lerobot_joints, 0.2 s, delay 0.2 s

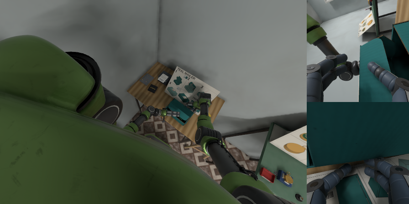R joints -13 26 48 -9 -80 -75, 574 -55 55, -5 50 -87, 3 87 49, 23, tips 0 -21 145, 12 20 147, -12 19 147. L joints -4 -16 80 78 -45 -123, 415 1 159, 37 -90 20, 38 -5 -92, 38, tips 0 27 145, 12 -28 147, -12 -28 147. Torso joints 791. Base. Camera 84 33 974, 35 22 -91, 53 -85 0
{"right_j1.pos": -12.9, "right_j2.pos": 26.5, "right_j3.pos": 47.7, "right_j4.pos": -9.4, "right_j5.pos": -80.1, "right_j6.pos": -75.2, "right_grip.pos": 18, "right_thumb_x.pos": 0.0, "right_thumb_y.pos": -20.9, "right_thumb_z.pos": 144.9, "right_index_x.pos": 11.5, "right_index_y.pos": 19.8, "right_index_z.pos": 146.9, "right_middle_x.pos": -11.5, "right_middle_y.pos": 19.2, "right_middle_z.pos": 146.7, "left_j1.pos": -3.7, "left_j2.pos": -16.2, "left_j3.pos": 80.3, "left_j4.pos": 78.5, "left_j5.pos": -44.8, "left_j6.pos": -122.8, "left_grip.pos": 30, "left_thumb_x.pos": 0.0, "left_thumb_y.pos": 27.0, "left_thumb_z.pos": 145.0, "left_index_x.pos": 11.5, "left_index_y.pos": -27.9, "left_index_z.pos": 146.6, "left_middle_x.pos": -11.5, "left_middle_y.pos": -28.0, "left_middle_z.pos": 146.8, "t1.pos": 790.8, "forward.pos": 0.0, "left.pos": 0.0, "turn_left.pos": 0.0}

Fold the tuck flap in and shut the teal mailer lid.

{"right_j1.pos": -13.0, "right_j2.pos": 26.4, "right_j3.pos": 47.7, "right_j4.pos": -9.5, "right_j5.pos": -80.1, "right_j6.pos": -75.2, "right_grip.pos": 19, "right_thumb_x.pos": 0.0, "right_thumb_y.pos": -20.8, "right_thumb_z.pos": 145.0, "right_index_x.pos": 11.5, "right_index_y.pos": 21.2, "right_index_z.pos": 147.8, "right_middle_x.pos": -11.5, "right_middle_y.pos": 19.9, "right_middle_z.pos": 146.9, "left_j1.pos": -4.7, "left_j2.pos": -17.4, "left_j3.pos": 90.8, "left_j4.pos": 52.2, "left_j5.pos": -53.9, "left_j6.pos": -82.5, "left_grip.pos": 34, "left_thumb_x.pos": 0.0, "left_thumb_y.pos": 32.7, "left_thumb_z.pos": 146.1, "left_index_x.pos": 11.5, "left_index_y.pos": -27.9, "left_index_z.pos": 146.6, "left_middle_x.pos": -11.5, "left_middle_y.pos": -27.5, "left_middle_z.pos": 146.7, "t1.pos": 790.7, "forward.pos": -0.1, "left.pos": 0.0, "turn_left.pos": 0.0}
